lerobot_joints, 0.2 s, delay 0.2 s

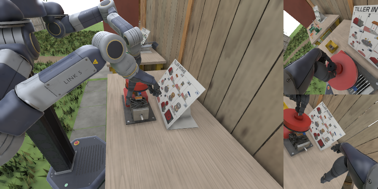R joints 77 71 -72 109 76 -75 1, 464 -290 320, 0 1 -100, 91 42 0, 96, tips 15 -12 123, 21 106 124, 4 107 126, -13 107 122, -28 105 102. L joints -10 104 -116 63 94 -105 146, 502 11 296, 0 0 -100, -19 -98 0, 18, tips 15 -23 124, 15 -66 125, 7 -45 62, -10 -43 56, -22 -41 51. Torso joints 632. Base. Camera 380 -688 606, 18 81 -56, 98 -20 1
{"right_j1.pos": 76.9, "right_j2.pos": 71.1, "right_j3.pos": -71.8, "right_j4.pos": 108.6, "right_j5.pos": 76.4, "right_j6.pos": -75.3, "right_j7.pos": 1.0, "right_grip.pos": 100, "right_thumb_x.pos": 14.8, "right_thumb_y.pos": -12.4, "right_thumb_z.pos": 122.9, "right_index_x.pos": 21.3, "right_index_y.pos": 105.6, "right_index_z.pos": 123.9, "right_middle_x.pos": 4.4, "right_middle_y.pos": 106.8, "right_middle_z.pos": 125.6, "right_ring_x.pos": -12.6, "right_ring_y.pos": 106.9, "right_ring_z.pos": 121.7, "right_little_x.pos": -28.4, "right_little_y.pos": 104.7, "right_little_z.pos": 102.0, "left_j1.pos": -10.3, "left_j2.pos": 104.0, "left_j3.pos": -115.6, "left_j4.pos": 63.4, "left_j5.pos": 94.3, "left_j6.pos": -105.3, "left_j7.pos": 146.0, "left_grip.pos": 18, "left_thumb_x.pos": 14.9, "left_thumb_y.pos": -22.9, "left_thumb_z.pos": 123.9, "left_index_x.pos": 14.8, "left_index_y.pos": -66.3, "left_index_z.pos": 124.8, "left_middle_x.pos": 6.7, "left_middle_y.pos": -44.9, "left_middle_z.pos": 62.4, "left_ring_x.pos": -10.5, "left_ring_y.pos": -43.0, "left_ring_z.pos": 56.1, "left_little_x.pos": -21.9, "left_little_y.pos": -41.4, "left_little_z.pos": 50.8, "t1.pos": 631.9, "forward.pos": 0.0, "left.pos": 0.0, "turn_left.pos": 0.0}

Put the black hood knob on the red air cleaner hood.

{"right_j1.pos": 77.0, "right_j2.pos": 71.1, "right_j3.pos": -71.8, "right_j4.pos": 108.6, "right_j5.pos": 76.4, "right_j6.pos": -75.3, "right_j7.pos": 0.9, "right_grip.pos": 100, "right_thumb_x.pos": 15.6, "right_thumb_y.pos": -12.6, "right_thumb_z.pos": 123.3, "right_index_x.pos": 21.5, "right_index_y.pos": 106.0, "right_index_z.pos": 124.7, "right_middle_x.pos": 4.4, "right_middle_y.pos": 107.3, "right_middle_z.pos": 125.0, "right_ring_x.pos": -12.6, "right_ring_y.pos": 107.1, "right_ring_z.pos": 121.6, "right_little_x.pos": -28.4, "right_little_y.pos": 104.9, "right_little_z.pos": 102.1, "left_j1.pos": -9.8, "left_j2.pos": 103.4, "left_j3.pos": -115.7, "left_j4.pos": 63.8, "left_j5.pos": 93.7, "left_j6.pos": -104.7, "left_j7.pos": 146.2, "left_grip.pos": 2, "left_thumb_x.pos": 16.5, "left_thumb_y.pos": -41.2, "left_thumb_z.pos": 119.0, "left_index_x.pos": 17.8, "left_index_y.pos": -47.6, "left_index_z.pos": 119.0, "left_middle_x.pos": 6.7, "left_middle_y.pos": -44.9, "left_middle_z.pos": 62.8, "left_ring_x.pos": -10.7, "left_ring_y.pos": -43.2, "left_ring_z.pos": 56.0, "left_little_x.pos": -21.5, "left_little_y.pos": -41.4, "left_little_z.pos": 50.8, "t1.pos": 631.9, "forward.pos": 0.0, "left.pos": -0.1, "turn_left.pos": 0.0}
